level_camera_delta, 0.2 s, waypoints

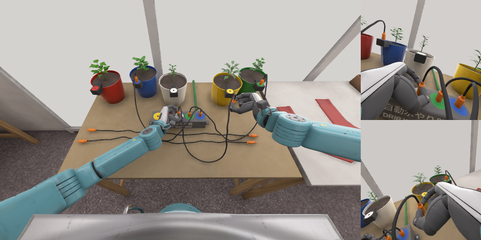R 196 390 366, -70 55 46, 55 0 83, 3, tips 17 34 106, 18 59 107, 6 45 62. L 0 520 419, 76 50 43, 44 10 -89, 2, tips 22 -35 105, 19 -59 107, 7 -46 62. Base. Head 0 54. Camera 592, 0 81 59, 100 0 0

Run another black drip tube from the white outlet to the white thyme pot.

R500500501500500500497t501504499i501494496m500499501 L498513500499480501498t498482489i503518489m500500500 B500500500
